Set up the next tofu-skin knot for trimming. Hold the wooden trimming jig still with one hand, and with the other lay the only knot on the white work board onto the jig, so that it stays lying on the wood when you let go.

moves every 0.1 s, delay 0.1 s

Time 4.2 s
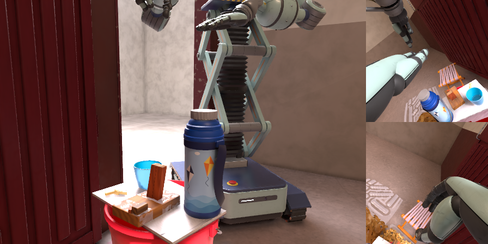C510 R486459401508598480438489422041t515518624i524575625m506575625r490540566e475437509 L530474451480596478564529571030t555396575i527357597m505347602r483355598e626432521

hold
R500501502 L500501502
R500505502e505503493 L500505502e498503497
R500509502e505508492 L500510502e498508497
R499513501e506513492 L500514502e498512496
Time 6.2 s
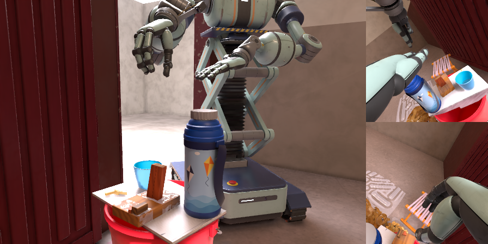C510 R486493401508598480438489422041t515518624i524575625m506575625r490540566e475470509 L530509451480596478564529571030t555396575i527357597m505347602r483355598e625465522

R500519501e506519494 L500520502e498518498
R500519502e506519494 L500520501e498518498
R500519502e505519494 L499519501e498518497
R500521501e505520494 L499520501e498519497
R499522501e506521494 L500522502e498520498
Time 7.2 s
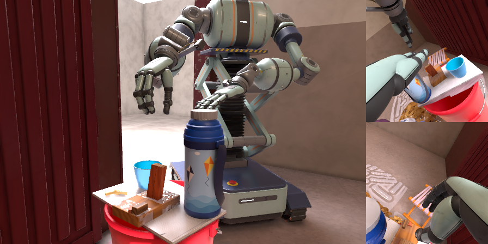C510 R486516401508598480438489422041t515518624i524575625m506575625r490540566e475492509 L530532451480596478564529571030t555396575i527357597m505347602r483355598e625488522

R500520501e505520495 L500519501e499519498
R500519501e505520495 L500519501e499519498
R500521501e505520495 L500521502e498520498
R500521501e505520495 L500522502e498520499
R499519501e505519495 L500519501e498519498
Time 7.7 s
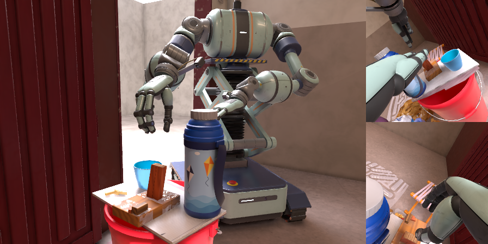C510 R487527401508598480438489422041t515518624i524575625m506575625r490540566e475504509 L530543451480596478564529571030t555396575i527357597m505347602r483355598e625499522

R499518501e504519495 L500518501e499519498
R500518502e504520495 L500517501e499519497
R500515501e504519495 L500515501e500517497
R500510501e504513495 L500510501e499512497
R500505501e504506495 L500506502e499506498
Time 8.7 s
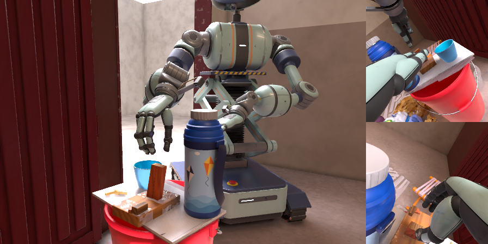C510 R486538401508598480438489422042t515518624i524575625m506575625r490540566e475516508 L530554451480596478564529571030t555396575i527357597m505347602r483355598e626511521

R500509500
R501519498
R501525498
R501524500
R500522501
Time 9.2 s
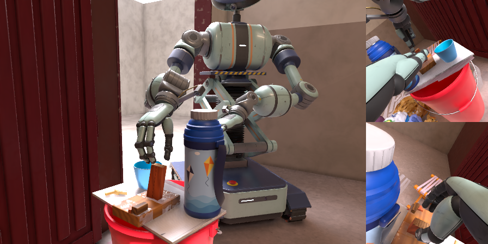C510 R487545400508598480438489422042t515518624i524575625m506575625r490540566e477518509 L530554451480596478564529571030t555396575i527357597m505347602r483355598e626512521

R500519501
R500511501
hold
hold
Rt500502500i500498500m500499500
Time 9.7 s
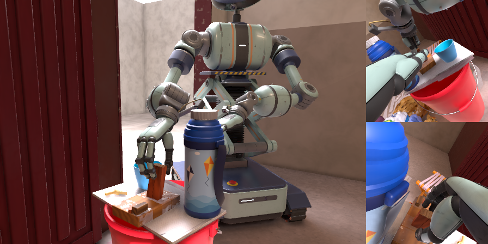C510 R487553400508598480438489422042t515518624i524575625m506575625r490540566e478519511 L530554451480596478564529571030t555396575i527357597m505347602r483355598e626512521

Rt500505500i500495500m500496500
hold
Rt500504500i500495500m500496500
Rt500504500i500495500m500496500
Ri500495500m500496500
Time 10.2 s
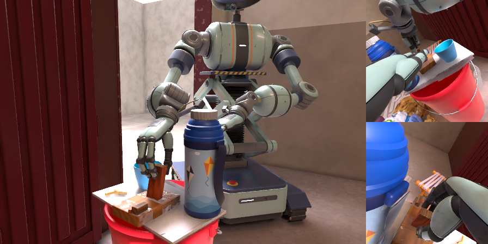C510 R487553400508598480438489422033t515523624i524570625m506571625r490540566e478519511 L530554451480596478564529571030t555396575i527357597m505347602r483355598e626512521

Rt500504500i500495500m500496500
Rt500504500i500495500m500496500
Rt500504500i500495500m500496500
Rt500504500i500495500m500496500
Rt500504500i500499500m500496500
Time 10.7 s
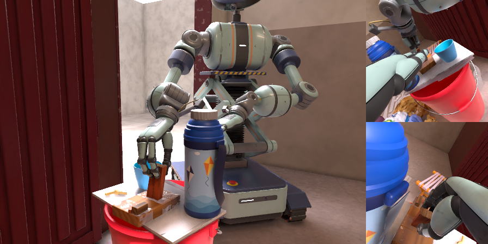C510 R487553400508598480438489422020t515528624i524563626m506565625r490540566e478519511 L530554451480596478564529571030t555396575i527357597m505347602r483355598e626512521

Rt499504500m500496500
Rt499504500m500496500
Rt500502500m501498500
Rt501507498i499495499m500497499r500500499
R500500501500500499500t502516494i499491497m500493496r500500497
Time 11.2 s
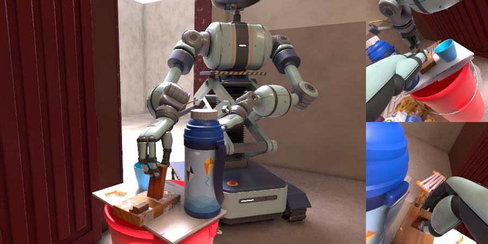C510 R487553400508598480438489422014t515532625i524562626m506561625r490540566e478519511 L530554451480596478564529571030t555396575i527357597m505347602r483355598e626512521

R500499502t502522491i498488496m499490495
R504494507t502521492r500500497
R509490513t502521492r500500497
R516491521m500490495
R522495528i499489496r500500497
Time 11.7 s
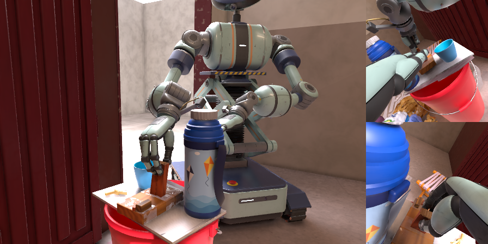C510 R489551403509598480438490422010t515534624i523560625m506560625r490540563e478520512 L530554451480596478564529571030t555396575i527357597m505347602r483355598e626512521

R523498530
R521499527r500501497
R514503519
R507507510t501515495i498491497m499492497r500500498
R502506503t500505499i499497499m500497499r500499501
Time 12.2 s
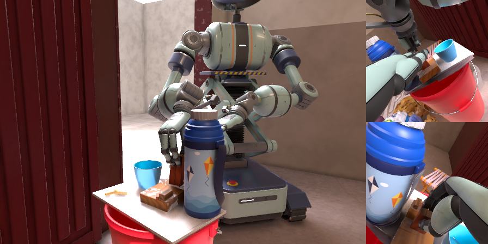C510 R499551416509598480438490422010t516535624i524560625m507560625r490541558e479526521 L530554451480596478564529571030t555396575i527357597m505347602r483355598e626512521

Rt500500499i500501500m500501500
R500499501t500500499
Rt500500499i500502500m500501500
Rm500501500
Rt500498500i500503500m500503500
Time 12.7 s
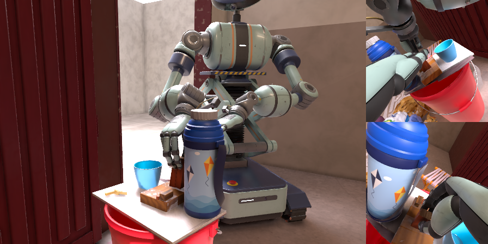C510 R500553416509598480438490422014t515532624i524561625m507562625r490540559e479527521 L530554451480596478564529571030t555396575i527357597m505347602r483355598e626512521

Rt500493501i500507500m500508500r500500502
Rt500490501i500509500m500509500r500500504
Rt500492500r500500505
Rt500496500m499503500r500500504
Rr500500503
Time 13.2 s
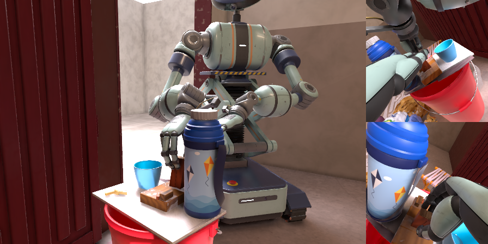C510 R500553416509598480438490422033t515523624i524571625m507571625r490540564e479527521 L530554451480596478564529571030t555396575i527357597m505347602r483355598e626512521

R500497501t500499500i500502500m499501500
R500488501t500496500i500504500m500504500e499495492
R498478500500499500500
R489472500501495501500
R479475499502491502500
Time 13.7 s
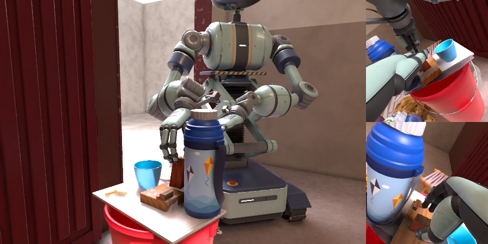C510 R499547416509598480439490421040t515519624i524575625m506575625r490540566e477525520 L530554451480596478564529571030t555396575i527357597m505347602r483355598e626512521

R469485498503487503500
R465498497504485504500
R463505497504484504500
R463506498504483504500 L498500500
R465507498504483503500 L491501493e489488489
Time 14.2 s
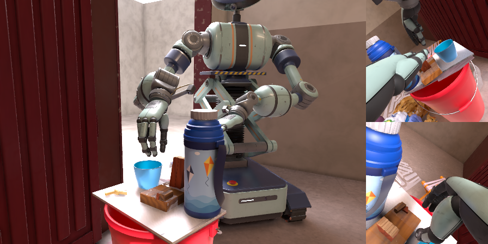C510 R482544415507599489462492408041t515519624i524575625m506575625r490540566e464518520 L530554451480596478564529571030t555396575i527357597m505347602r483355598e626512521

R468508498503484503500 L482501483e478475480
R472510498503484503500 L475501474e463469478
R474510499503483503500 L470502469
R476511499502483502500 L473502474500501500500
R478513499502483502500 L480501482
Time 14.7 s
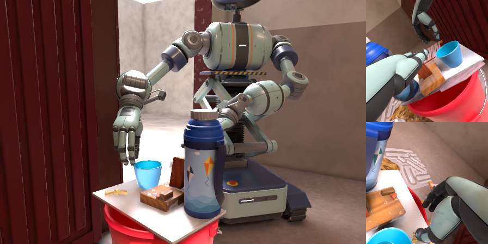C510 R467549414503600496492496400041t515519624i524575625m506575625r490540566e453509522 L518556440480596479564529571030t555396575i527357597m505347602r483355598e612501514

R479513499502484502500 L489499491
R481511499501485502500
R486509500501488502500 L501498502
R490506501501492501500 L501498503
R495502501500495500500
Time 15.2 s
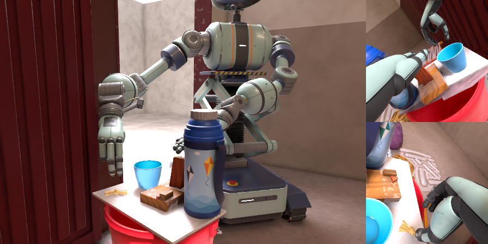C510 R458555413501600499516499401041t515519624i524575625m506575625r490540566e451504519 L514556435480596479565529570030t555396575i527357597m505347602r483355598e601496513

R498500501500498500500
hold
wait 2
R500499502
R500499503
L501498504
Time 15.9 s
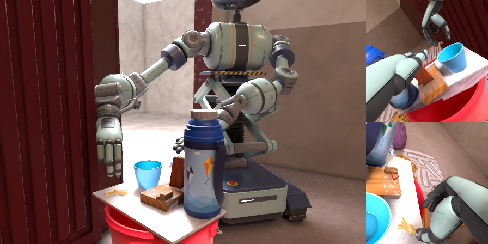C510 R457556413501600500520500402041t515519624i524575625m506575625r490540566e451504519 L514556435480596479565529570030t555396575i527357597m505347602r483355598e601496513

hold
hold
hold
R500510502 L502504503
R501521501500500501500 L503508503
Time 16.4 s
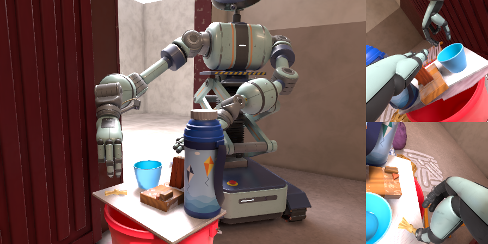C510 R456556413501600500520500402041t515519624i524575625m506575625r490540566e451504519 L514556435480596479565529570030t555396575i527357597m505347602r483355598e601497513

R501527501 L504510503
R501524501 L504509503
R500521502 L503505504
R500518502 L502502504
R500511501 Lm499502503
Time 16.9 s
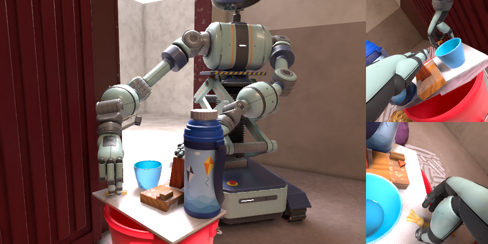C510 R457569413500600500520500402041t515519624i524575625m506575625r490540566e455508518 L515560435480595478565530570031t555396575i527356596m505345600r483355598e601498514

Lm499503503
Li500501502m499503503
Rt500502500i500499500m500499500 Lm499502502
Rt500505500i500495500m500496500 Li500502502m499504504
Li500503503m499504505
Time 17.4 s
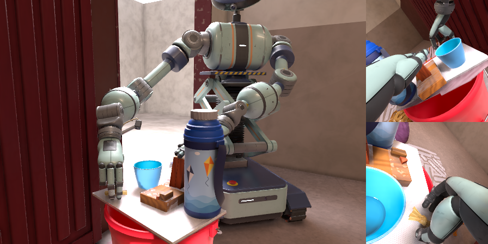C510 R457571413500600500520500402041t515519624i524575625m506575625r490540566e456509517 L515560435479595478565530570031t555396575i527355596m505345599r483355598e601498514

Rt500504500i500495500m500496500 Li500503503m499505505
Rt500503500i500495500m500496500 Li500502501m499504505
Rt500503500i500495500m500496500 Lm499505506
Rt500503500i500495500m500496500 Li500501501
Rt500503500i500495500m500496500 Li500502503
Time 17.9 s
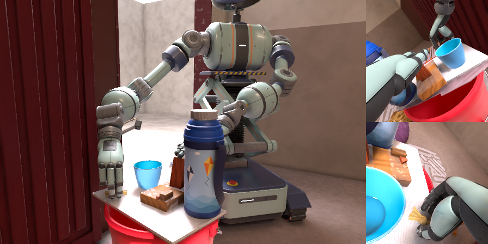C510 R457571413500600500520500402027t515525624i524566625m506568625r490540566e456509517 L515560435479595478565530570030t555396575i527357596m504345600r483355598e601498514

Rt500503500i500495500m500496500 Lm499505506
Rt500503500i500495500m500496500 Li500501502
Rt500504500i500495500m500496500 Li500501501m500506506
Rt500504500i500495500m500496500 L502501504m500505505
Rt500504500i500495500m500496500
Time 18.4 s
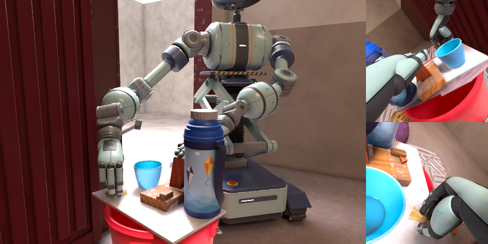C510 R457571413500600500520500402016t515530624i524559625m506562625r490540566e456509517 L515560435479595478565531570029t555396575i527357598m504346601r483355598e601498514

Rt500504500i500494500m500496500 Li499500500m499505506
Rt500499500i500500499m500495500
Rt500503500i499497499m500499500
Rt500508498i499496498m500499499r500500498
Rt501510498i499496499r500500497 Lm500505505
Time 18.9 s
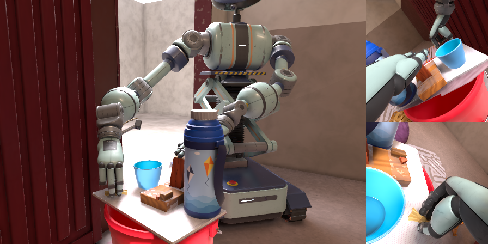C510 R457571413500600500520500402012t515530625i524556625m506559626r490540566e456509517 L515560435479595478565531570030t555396575i527357597m504346601r483355598e601498514

R500498501i499495499m500497499
R500492501r500500497
R500484501m500495498r500500497 Lm500506506
R500478501
R500475501r500501497
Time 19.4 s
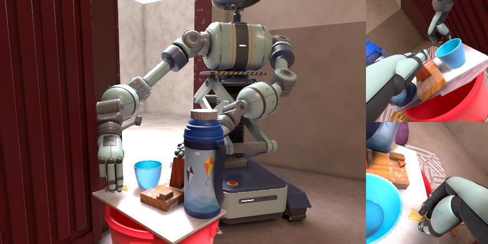C510 R457567413500600500520500402010t515532625i524556626m507559625r490540561e455508518 L515560435479595478565531570030t555396575i527357597m504346601r483355598e601498514

R500478501 Lm500506507
R499483501 Lm500507507
R500491502t501508498m499498499r500501498
Li500499500
R500499501 Lm500507507
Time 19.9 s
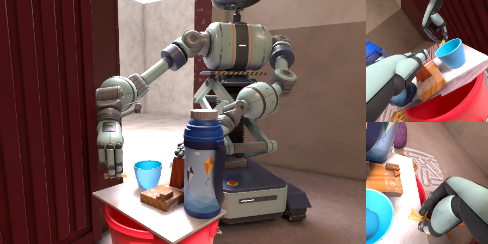C510 R457558413500600500520500402009t515532625i524555626m506558625r490541558e451505519 L515560435479595478565531570029t555396575i527357597m504347601r483355598e601498514

Lm500507508
Lm500508508
hold
Li500500499m500507508
R504499500500501500500 Lm500508508
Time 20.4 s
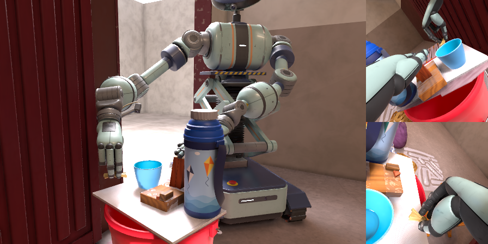C510 R457558413500600500520500402009t515533624i524555626m506558625r490542557e451505519 L515560435479595478565531570030t555396575i527356597m504347602r483355598e601498514

R513499497500502500500 Li500501500m500507508
R524498492500504500500
R535498488500505500500 Li500500501
R542497486500506500500
R544498486499506500500
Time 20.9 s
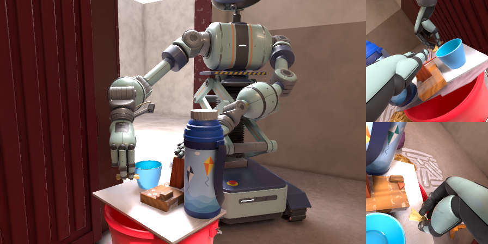C510 R468558409500600500515500401009t515533624i524555626m506558625r490542557e455507516 L515560435479595478565531570030t555396575i527356597m505347602r483355598e601498514

R540500489499505500500
R532504495500504500500 Li500500499
R524508501
R517511506 Li500500499
R511512508499500499500
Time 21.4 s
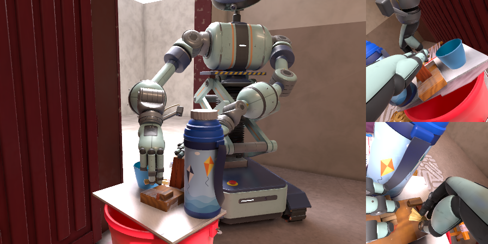C510 R485560405500600500507500400009t515533624i524555626m506558625r490542557e465512511 L515560435479595478565531570030t555396575i527357596m505347602r483355598e601498514

R505511505 Li500500501
R501509503500500500500t501504499i499497499m500499500 Lm499507507
R500505501t500501500i500499500
Rt500499500i500501500m500501500
hold
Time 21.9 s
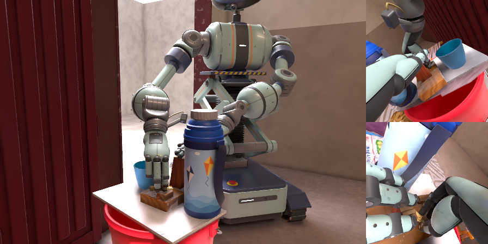C510 R488565407500600500507500400010t515532625i524556626m506559625r490542557e467514512 L515560435479595478565531570030t555396575i527356597m504347602r483355598e601498514

Rt500499500i500501500m500502500
Rt500499500i500502500
Rt500496500i500504500m500504500
Rt500493500i500510500m500508500r500499504
Ri500510500m500507500r500499505
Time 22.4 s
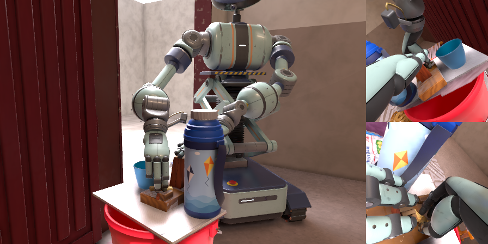C510 R487565407500600500508500400016t514529625i524559626m506562625r490542557e467514512 L515560435479595478565531570030t555396575i527356597m504347602r483355598e601498514

Rt501497499i500507499r500499506
Rt501500499r500499505
Rt500501500
R500496501r500500502
R500487501r500500501
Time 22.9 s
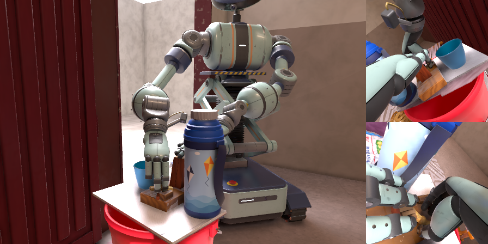C510 R487564407500600500508500400027t515525624i524568625m506567625r490540565e467514512 L515560435479595478565531570030t555396575i527356597m504347602r483355598e601498514

R499477501500502499500t500497500i500504500m501504500r500500501 Lm500507507
R499472500499507499500t500494500i500507500m500507500
R499471500498511498500i500506500 L503499505
R499469500497514498500 L504493507
R499469501497516497500m500501500 L508488511
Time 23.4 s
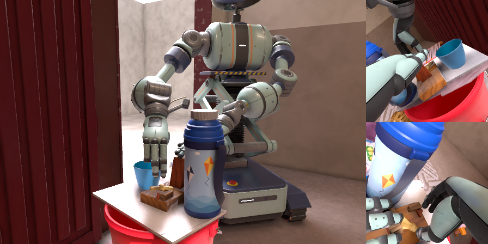C510 R487552407502600498496498400039t515520624i524574625m506574625r490540566e465513512 L515560435479595478565531570029t555396575i527356597m504348603r483355598e601498514

R502473504496517497500 L514488520501499499500m500505505
R506481507496517497500 L519489528501499499500m500498499e538509500
R511488510496517497500 L522490531m500494495
R514493512496517496500e514511500 L521491529501500499500m500494494
R516497513496517496500 L516493524m500497496
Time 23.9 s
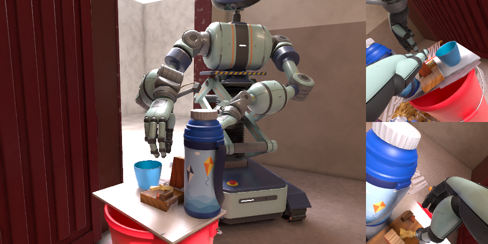C510 R490542409506599490466492406040t515519624i524574625m506575625r490540566e467515513 L524554446481596478564529571029t555396575i527356597m504349605r483355598e618503514

R516499514496516496500 L510494516
R516499514496515496500 L504497508m500501500
R514499513497514497500 L501499503m500501500
R511499509498511498500 Lm500496495
R508500506499507498500
